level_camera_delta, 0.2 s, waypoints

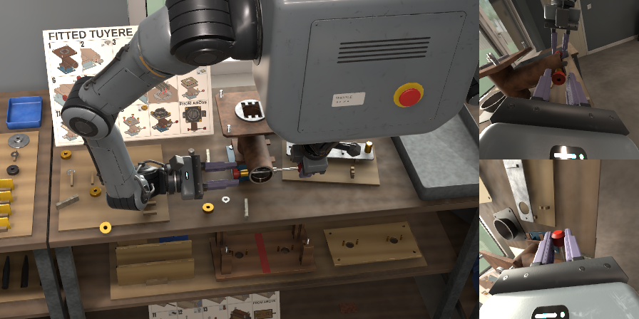R 199 1155 1182, -6 91 42, 15 42 -90, 24. L 28 1161 1157, 99 0 15, 13 51 -85, 31. Base. Camera 2075, 3 69 72, 100 -4 0

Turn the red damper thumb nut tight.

R497500500500500500510 L499500500 B500500500
